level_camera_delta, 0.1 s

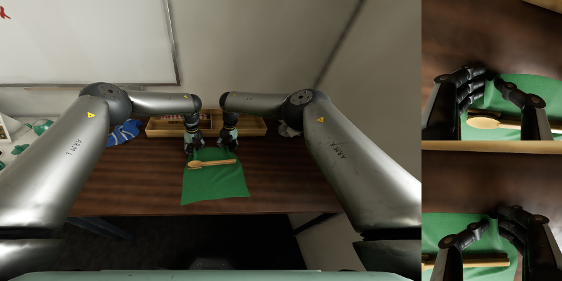R 90 598 526, 0 100 -1, 99 0 12, 14, tips 0 -13 141, 23 19 145, 0 18 144, -23 18 144. L -88 599 507, 0 100 0, 98 0 18, 14, tips 0 13 140, 23 -19 145, 0 -19 144, -23 -19 144. Base. Head 0 46. Camera 614, 0 72 69, 100 0 0

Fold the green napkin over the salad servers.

R497502500500500501495t500502500i500496500m500497500r500497500 L503503500500500499493t500496500i500505500m500504500r500504500 B500500500
